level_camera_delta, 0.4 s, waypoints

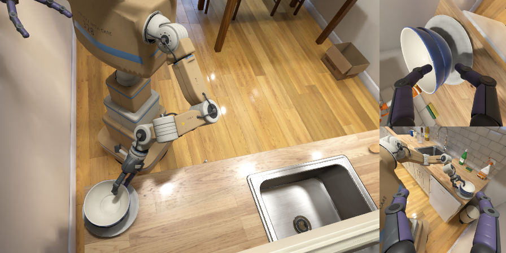R -361 444 560, 76 43 -49, -48 -14 -87, 126, tips 0 -74 146, 0 74 147. L -149 803 176, -38 72 -59, 38 70 60, 43, tips 0 32 146, 0 -28 146. Camera 1788, 11 87 48, 99 -12 0

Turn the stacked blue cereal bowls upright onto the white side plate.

R500500500500500500500 L513457521494500504512t500506500i500491500
